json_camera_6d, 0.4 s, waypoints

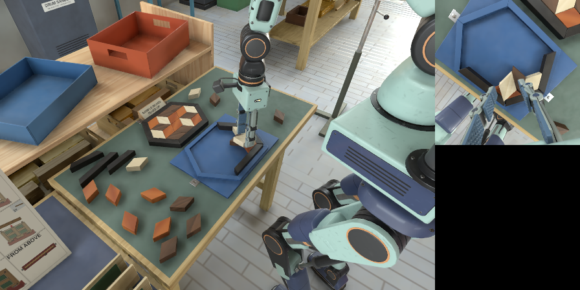R 82 -32 831, -1 71 71, -33 -67 67, 49. Base. Camera 1343, 0 -70 -71
{"arm": {"position": [0.082, -0.032, 0.831], "rotation": [-0.945, 0.226, -0.235, -0.326, -0.668, 0.669], "gripper": 0.049}, "base": [0.000, 0.000, 0.000]}

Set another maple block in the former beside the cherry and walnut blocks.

{"arm": {"position": [0.082, -0.033, 0.831], "rotation": [-0.946, 0.226, -0.235, -0.326, -0.668, 0.669], "gripper": 0.029}, "base": [0.000, 0.000, 0.000]}
